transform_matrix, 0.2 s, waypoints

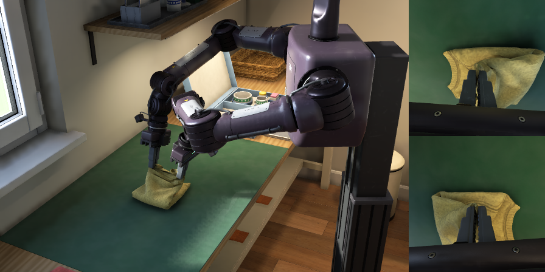R 562 -202 78, 15 25 -96, -49 -82 -30, 4. L 459 -136 77, 23 -12 -97, 51 86 1, 3. Base. Camera 320 1273 954, 4 -89 -46, -100 -3 -2
right matrix: 0.858 -0.491 0.152 0.562 -0.514 -0.820 0.254 -0.202 0.000 -0.296 -0.955 0.078; gripper: 0.004
left matrix: -0.830 0.508 0.229 0.459 0.493 0.861 -0.123 -0.136 -0.259 0.011 -0.966 0.077; gripper: 0.003
base: 0.000 0.000 0.000

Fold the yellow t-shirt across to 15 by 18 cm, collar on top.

right matrix: 0.858 -0.488 0.160 0.556 -0.514 -0.818 0.259 -0.211 0.005 -0.305 -0.952 0.062; gripper: 0.000
left matrix: -0.830 0.508 0.229 0.453 0.496 0.861 -0.113 -0.146 -0.254 0.019 -0.967 0.060; gripper: 0.000
